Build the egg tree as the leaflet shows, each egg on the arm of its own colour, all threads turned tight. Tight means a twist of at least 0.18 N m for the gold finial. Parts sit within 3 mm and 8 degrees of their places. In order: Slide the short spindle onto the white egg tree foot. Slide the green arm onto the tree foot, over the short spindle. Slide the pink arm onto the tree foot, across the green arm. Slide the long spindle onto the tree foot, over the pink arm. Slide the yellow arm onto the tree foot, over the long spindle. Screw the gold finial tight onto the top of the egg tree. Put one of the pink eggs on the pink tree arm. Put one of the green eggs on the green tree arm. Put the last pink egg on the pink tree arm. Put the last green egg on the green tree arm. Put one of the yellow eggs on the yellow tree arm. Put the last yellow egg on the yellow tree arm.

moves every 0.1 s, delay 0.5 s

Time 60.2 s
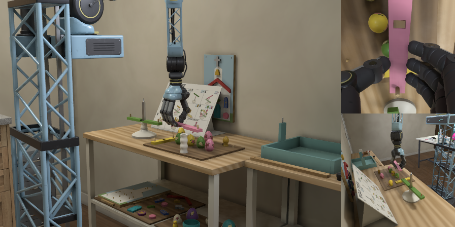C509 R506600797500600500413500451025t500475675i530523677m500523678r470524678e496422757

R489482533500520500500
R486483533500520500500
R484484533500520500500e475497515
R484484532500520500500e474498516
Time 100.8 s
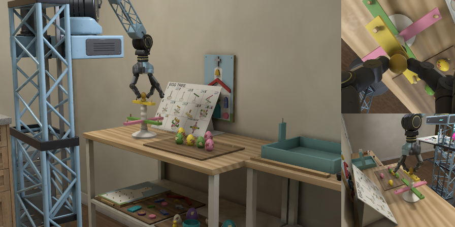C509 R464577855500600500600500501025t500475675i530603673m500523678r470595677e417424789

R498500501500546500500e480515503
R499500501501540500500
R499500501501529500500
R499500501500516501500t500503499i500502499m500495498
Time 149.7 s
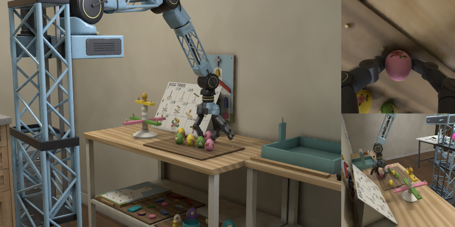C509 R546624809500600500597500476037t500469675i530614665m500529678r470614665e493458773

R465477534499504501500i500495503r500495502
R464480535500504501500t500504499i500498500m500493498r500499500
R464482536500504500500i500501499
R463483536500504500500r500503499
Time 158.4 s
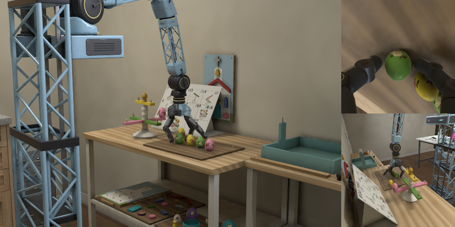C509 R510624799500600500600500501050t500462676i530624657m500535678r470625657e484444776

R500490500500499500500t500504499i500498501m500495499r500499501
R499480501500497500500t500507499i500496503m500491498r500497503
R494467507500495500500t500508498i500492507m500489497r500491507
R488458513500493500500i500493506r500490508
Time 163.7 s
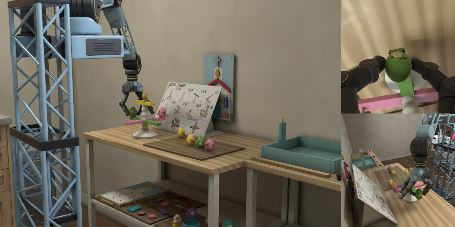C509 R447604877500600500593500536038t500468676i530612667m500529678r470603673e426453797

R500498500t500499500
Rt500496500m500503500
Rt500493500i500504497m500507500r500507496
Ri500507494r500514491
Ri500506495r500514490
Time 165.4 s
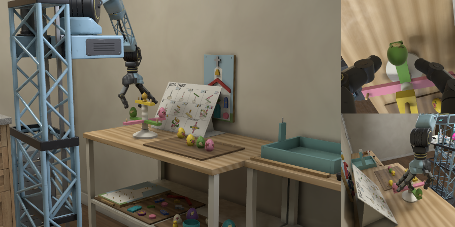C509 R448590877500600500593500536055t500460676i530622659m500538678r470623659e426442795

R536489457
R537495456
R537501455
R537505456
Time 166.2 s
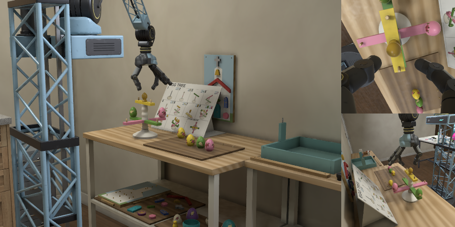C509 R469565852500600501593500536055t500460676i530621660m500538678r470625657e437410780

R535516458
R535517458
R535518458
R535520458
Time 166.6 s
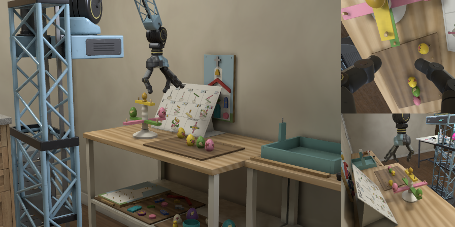C509 R485568834500600500593500536055t500460676i530621660m500538678r470625657e449405774

R535522458
R535522459
R534522460
R533524460
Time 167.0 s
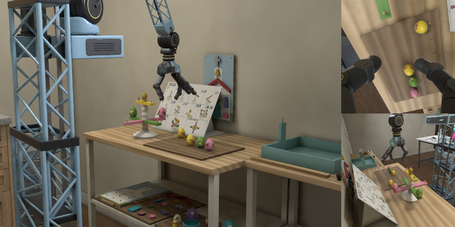C509 R499575816500600500593500536055t500460676i530621660m500538678r470625657e463405769

R533525460
R534526460
R533526461
R532527462
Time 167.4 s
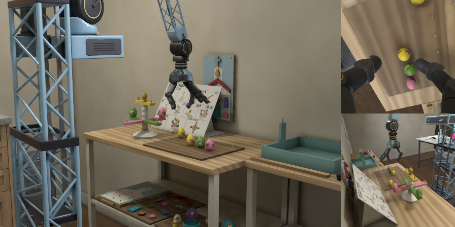C509 R514584799500600500593500536055t500460676i530621660m500538678r470625657e479409763

R529528464
R527528468
R520524476
R513518485499500499500
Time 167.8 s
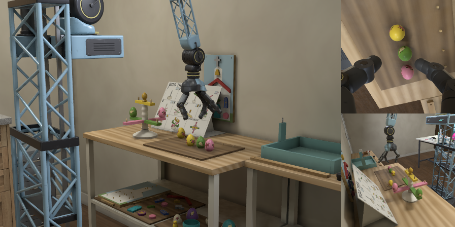C509 R528594783499600500593500536055t500460676i530621660m500538678r470625657e495417755

R505510493
hold
hold
hold
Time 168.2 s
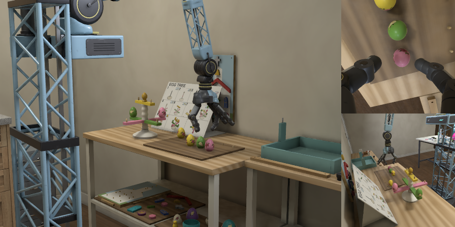C509 R540606768499600500593501536055t500460676i530621660m500538678r470625657e509427746

R500506501
R500514501
R500522501
R501524500
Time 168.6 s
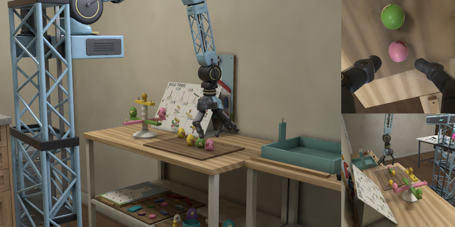C509 R543611764500600500593500536055t500460676i530621660m500538678r470625657e512431745

R500523500
R500519500t500502500i500504497m500498500
R500512500t500505500m500495500
R500506500
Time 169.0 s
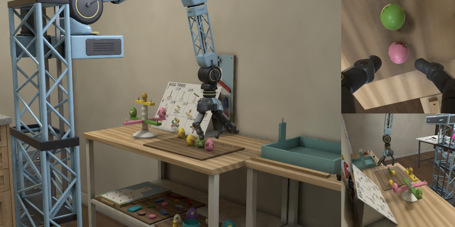C509 R543613764500600499593500536055t500460676i530621660m500538678r470625657e512434746

R500502500t500505500m500495500
Rt500505500m500495500
Rt500503499m500496499
Rt500508498i500495504m500487497r500497503
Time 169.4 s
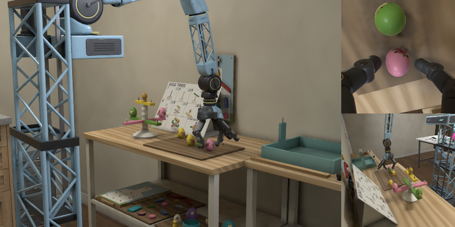C509 R544623764500600499593500536055t500460676i530622660m500538678r470625657e515442747

R500498500t500502500i500500499m500498500r500500499
R500490500t500503499i500499501m500495499r500499501
R498480502501499500500t500507498i500495504m500490497r500496503
R489469508500495500500t500509498i500493506m500487496r500492506
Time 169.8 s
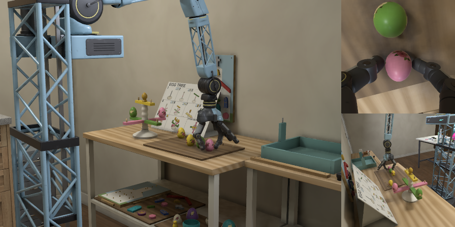C509 R543624764500600499593500536043t500466676i530625657m500532678r470625657e515444747

R479463515500491500500t500508498i500492506m500488497
R471461523500487500500i500492506r500492506
R467462525499485500500i500492505m500489497r500492505
R465464526499484501500t500506499i500492505r500492505
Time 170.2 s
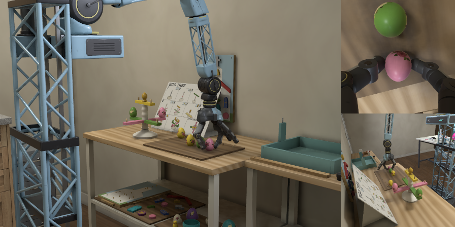C509 R544623764500600500593500536039t500468676i530623658m500530678r470623658e515442747

R464466528499483501500i500492505m500490498r500492505
R463468529500483501500i500492505r500492505
R462469529500483500500i500492505m500491498r500492504
R462470529500483500500t500506499i500492504r500492504
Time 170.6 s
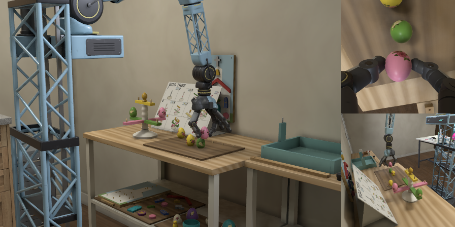C509 R535607771501600501587499549037t500469675i530614666m500529678r470614665e504425751

R461471530499482500500t500505499i500492504m500492498r500493504
R460473530499482501500i500495502m500493498
R460474531500482501500t500504499i500499501m500494498r500498501
R460476531500482501500i500502499r500502499
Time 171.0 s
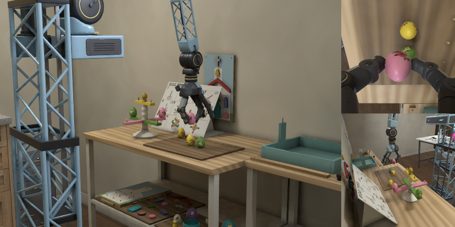C509 R522594781500600500575500566037t500468675i530605671m500529678r470606670e495415754

R459477531500481500500i500504498r500504498
R458479532500481500500
R457481533500481500500t500505499i500501499m500492498r500501500
R458484532500480500500i500499501r500498501
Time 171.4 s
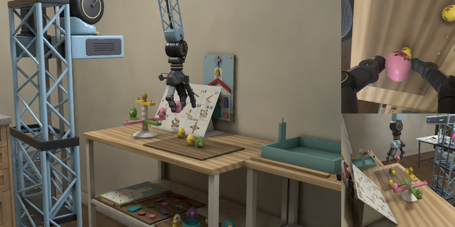C509 R505582793500600500555500583038t500468676i530596675m500529678r470597675e481405758

R458487533500480500500i500497501r500497502
R457492533499480501500i500497502r500497501
R457497533500481501500
R457505532500481500500r500498501
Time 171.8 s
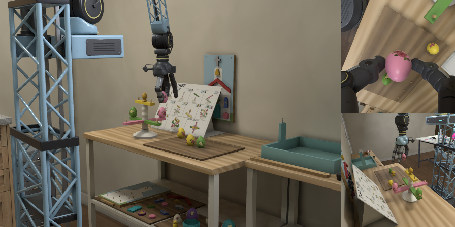C509 R488573806500600500531500595038t500468676i530599674m500529678r470600674e468398761

R459513531500481500500
R462525529500482500500
R469535525501485500500
R477544517501490500500
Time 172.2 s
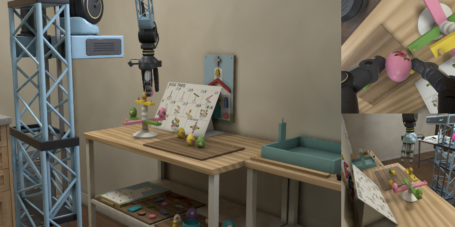C509 R470567820500600500502500600038t500468676i530597675m500529678r470598675e458397765

R485546511501494500500
R493542505501497500500
R498532502
R500517500
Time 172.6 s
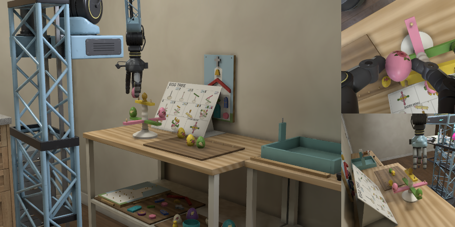C509 R453572833500600499475501597038t500468676i530596676m500529678r470596676e451404773

Rr500501499
hold
hold
R494502498
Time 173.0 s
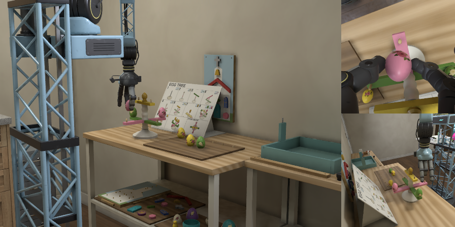C509 R446592839500600499465501594038t500468676i530596676m500529678r470596676e448422784

R488506496
R488509496500499500500
R494511497
R499510499
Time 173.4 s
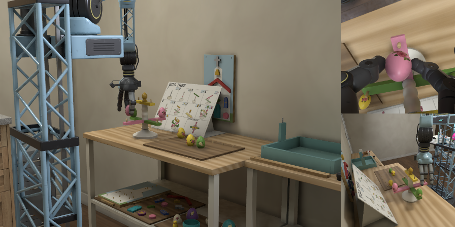C509 R446595839500600500465500594038t500468676i530596676m500529678r470596676e448423785

R500508499
R500506500
R500507500
R501508500
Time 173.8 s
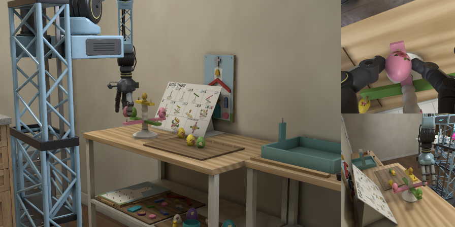C509 R442598837500600500464500593038t500468676i530596676m500529678r470597675e445425786

R501507499
R500504499
hold
hold
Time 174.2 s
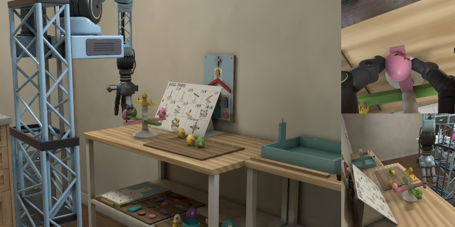C509 R442601837500600500464500593038t500468676i530596676m500529678r470597675e445427787

R500499500t500503499m500494499
Rt500501500m500498500
Rt500499500m500501500
R500499499
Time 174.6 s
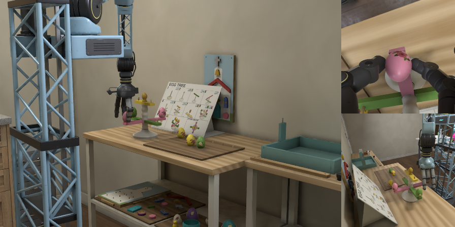C509 R442604837500600500464500593038t500468676i530596676m500529678r470597675e445429788

R500498500t500499500m500501500
Rt500499500
Rt500496500m500503500
Rt500493500i500509495m500507500r500509495
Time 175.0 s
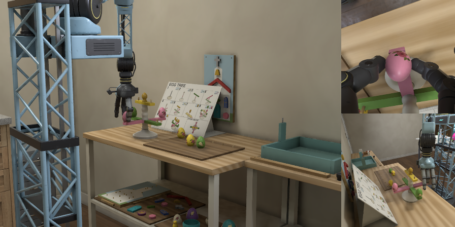C509 R442604837500600500464500593038t500468676i530596676m500530678r470597675e445429788

Ri500517490m500506500r500518490
Ri500520488r500520488
R501498499i500516489r500518488
R501490499i500513490r500511491
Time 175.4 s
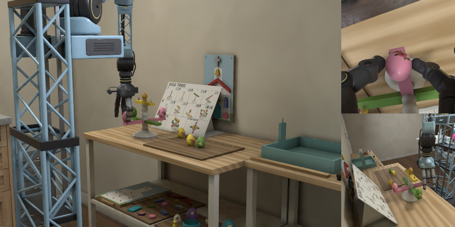C509 R442603837500600500464500593041t500467676i530596676m500531678r470597675e445429788

R501480499r500507494
R502468498i500506495
R506461495500498500500r500503498
R519462488500493500500
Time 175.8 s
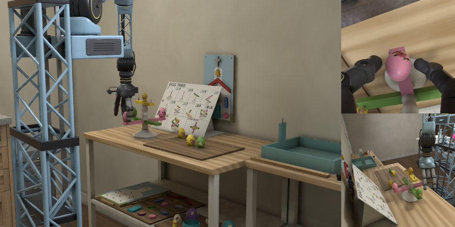C509 R442603837500600500464500593053t500461676i530611668m500537678r470612667e445429788

R532470478499488500500
R543481472499486500500
R546490471499485500500
R546497471499484500500
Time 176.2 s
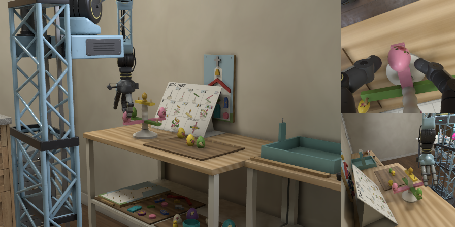C509 R443596837500600500464500593054t500460676i530623658m500538678r470623658e445422785

R546501470499484500500
R547504470500484500500
R547505469500484500500
R546507470499484500500
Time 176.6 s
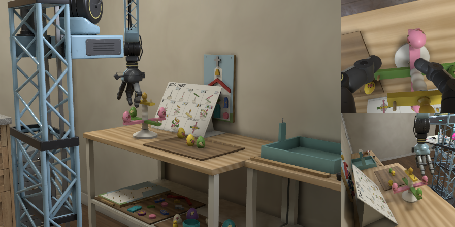C509 R454583829500600500451500587054t500460676i530624657m500538678r470625657e455410776

R545509471499484500500
R546512471500485500500
R546513470500485500500
R545513470500485500500
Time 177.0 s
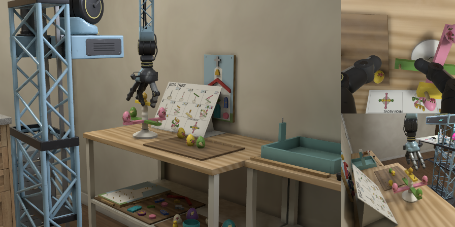C509 R473582817500600500432500573054t500460676i530624657m500538678r470625657e472408767

R544514471500485500500
R544517471500485499500
R544519472500485499500
R543521473500485500500
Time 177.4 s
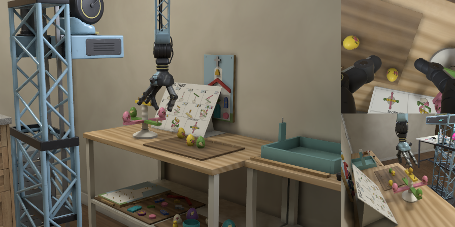C509 R492586805500600500417500555054t500460676i530624657m500538678r470625657e488411757

R542522473500485500500
R539525475500487500500
R531527479500489499500
R521525486500493499500
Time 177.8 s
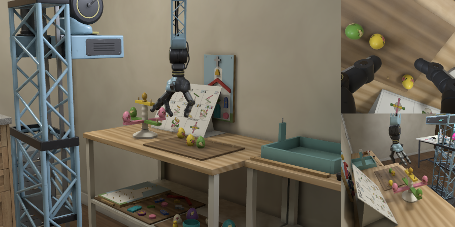C509 R511592793500600500406500535054t500460676i530624657m500538678r470625657e504417746

R512520493500496499500
R505511497
R501504499
hold
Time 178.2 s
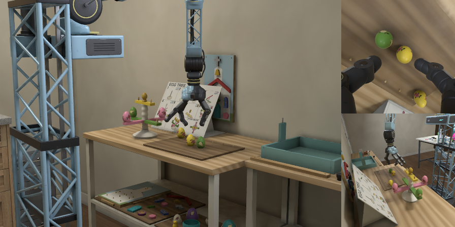C509 R528602782499600500401499514054t500460676i530624657m500538678r470625657e518428733

hold
R500506501
R500514501
R500522501
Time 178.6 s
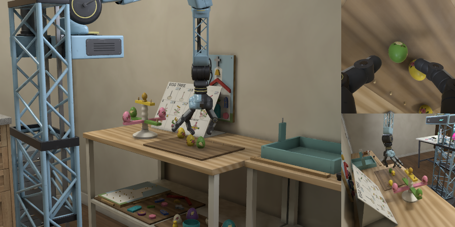C509 R535610778500600500400500507054t500460676i530624657m500538678r470625657e523436731

R500525501
R500524501
R500519500t500502500m500498500
R500512500t500505500m500495500
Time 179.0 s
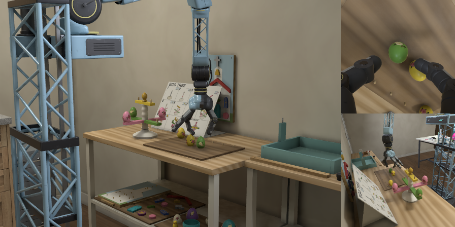C509 R535611779500600500400500507054t500460676i530624657m500538678r470625657e522436732

R500506500
R500502500t500505500m500495500
Rt500505500m500495500
Rt500501500m500498500
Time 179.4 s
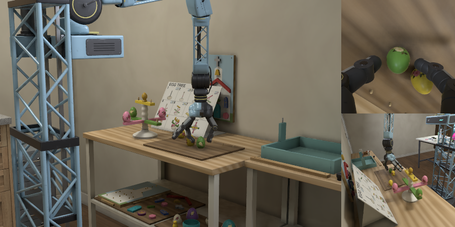C509 R534621779500600500400500507054t500460676i530624657m500538678r470625657e523445735

Rt500505499i500498502m500492498r500498501
R500498500t500509498i500493506m500486496r500494505
R500491500t500510498m500485496r500493506
R499481500t500510498i500492506r500492506
